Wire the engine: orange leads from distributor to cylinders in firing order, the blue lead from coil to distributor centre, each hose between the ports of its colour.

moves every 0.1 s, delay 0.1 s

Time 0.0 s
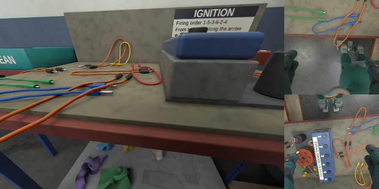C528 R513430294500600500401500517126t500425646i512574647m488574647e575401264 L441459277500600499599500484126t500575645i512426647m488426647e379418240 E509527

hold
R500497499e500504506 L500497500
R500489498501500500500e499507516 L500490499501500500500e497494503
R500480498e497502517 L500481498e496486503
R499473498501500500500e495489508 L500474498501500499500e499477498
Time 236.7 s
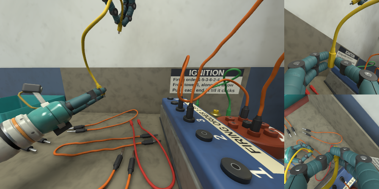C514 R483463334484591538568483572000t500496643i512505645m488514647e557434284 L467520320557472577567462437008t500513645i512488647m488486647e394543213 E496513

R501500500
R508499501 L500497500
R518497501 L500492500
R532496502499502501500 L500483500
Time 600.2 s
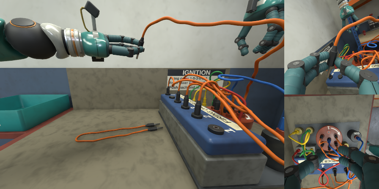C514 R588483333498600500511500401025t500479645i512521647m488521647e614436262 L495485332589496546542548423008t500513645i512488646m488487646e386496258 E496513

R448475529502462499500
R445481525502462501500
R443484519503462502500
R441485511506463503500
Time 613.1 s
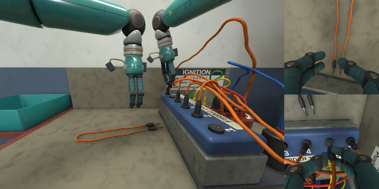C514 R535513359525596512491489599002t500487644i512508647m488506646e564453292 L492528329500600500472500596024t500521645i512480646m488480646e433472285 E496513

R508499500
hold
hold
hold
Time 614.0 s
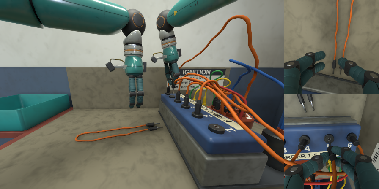C514 R537514359524596513491489599002t500488644i512508647m488506646e568453292 L492528329500600500472500596024t500521645i512480646m488480646e433472285 E496513

R499509500500500501500
R500510501
R501509501
R501510500
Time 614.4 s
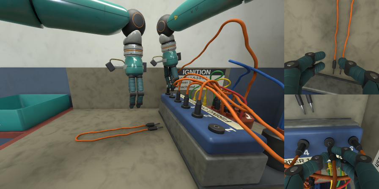C514 R537518359522597513492488599002t500488644i512508647m488506646e568455292 L492528329500600500472500596024t500521645i512480646m488480646e433472285 E496513

R501510500
R501512500
R501513500
R501514500
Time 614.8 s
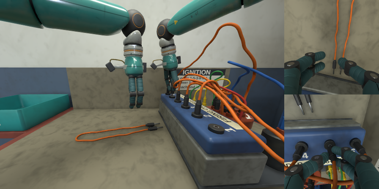C514 R537521360522596514492488599002t500488644i512508647m488506645e569457293 L492528329500600500472500596024t500521645i512480646m488480646e433472285 E496513

R502516500
R503517500
R503515500
R503513500
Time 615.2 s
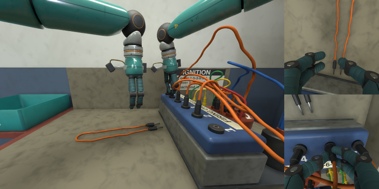C514 R537524360522597514492488599002t500488643i512508647m488506645e569458293 L492528329500600500472500596024t500521645i512480646m488480646e433472285 E496513

hold
hold
hold
hold
hold
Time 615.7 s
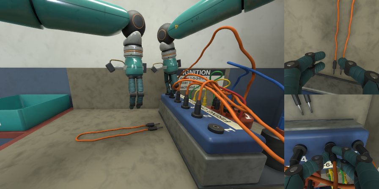C514 R537524360522597514492487599001t500489643i512508647m488505645e570458293 L492528329500600500472500596024t500521645i512480646m488480646e433472285 E496513

L501499503
L501498504
hold
L501499502
hold
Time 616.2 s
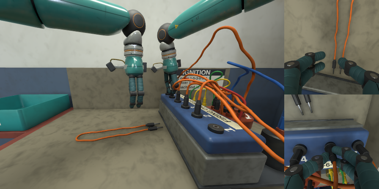C514 R537524360522597514492487599001t500489643i512508647m488505645e570458293 L492528330500600500472500596024t500521645i512480646m488480646e434472285 E496513

hold
R503509501
R503505500
R502502500
R502499500
R502499500
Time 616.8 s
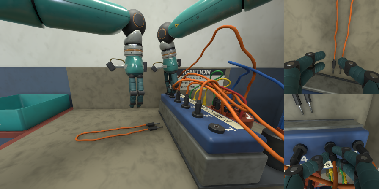C514 R537523359522597514492488599001t500488643i512509647m488505645e570458293 L492528330500600500472500596024t500521645i512480646m488480646e434472285 E496513

hold
hold
hold
hold
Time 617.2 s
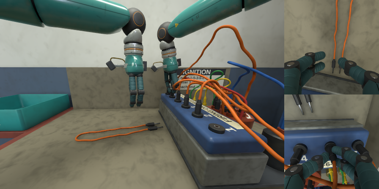C514 R537523359522597513491488599002t500488643i512509647m488505645e570457293 L492527330500600500472500596024t500521645i512480646m488480646e433471285 E496513

hold
L500503499
L500504498
L500504498
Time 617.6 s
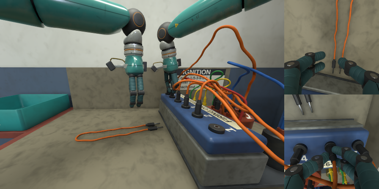C514 R537523359522597513491488599002t500488643i512509647m488505645e570458292 L492528330500600500472500596024t500521645i512480646m488480646e433472285 E496513

hold
hold
R500500500500500500500
hold
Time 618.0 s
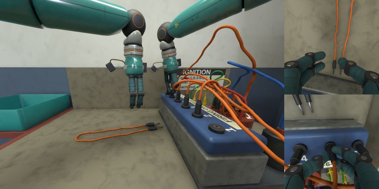C514 R537523359522597513491488599002t500488643i512509647m488506645e570458292 L492528329500600500472500596024t500521645i512480646m488480646e433472285 E496513

hold
hold
hold
R500500500
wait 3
Rt500519490i500479490m500485492
Rt500511495i500489494m500493496
Rt500498500i500503498m500507500
Rt500491502i500511500m500514501
Rt500490502i500513500m500515501
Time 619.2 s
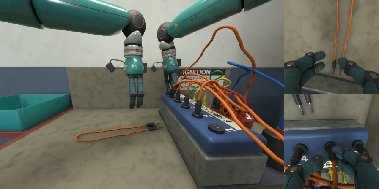C514 R537523359522597513492488599003t500488643i512509646m488507645e569458293 L492528329500600500472500596024t500521645i512480646m488480646e433472285 E496513

Rt500489503i500512501m500516502
Rt500491502i500506500m500512501
Rt500493501i500501500m500509500
Rm500506500
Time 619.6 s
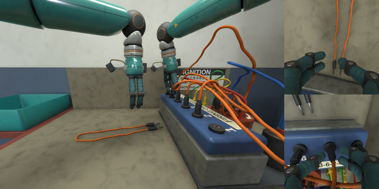C514 R537523359522597513491488599026t500478646i512522647m488521647e569458293 L492529329500600500472500596024t500521645i512480646m488480646e433472285 E496513

Rt500497500m500505500
R501498499t500505498i500497499m500497499
R500491499t500513496i500492498m500491498
R498482499t500519493i500487496m500485496
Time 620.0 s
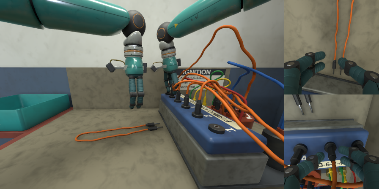C514 R537523359522597513491489599026t500479645i512520646m488524646e569458293 L492529329500600500472500596024t500521645i512480646m488480646e433472285 E496513

R492473499t500516494m500486496
R486467499t500491503i500505502m500502502
R483462499503503502500t500484505m500508503
R484456499506508505500i500510503
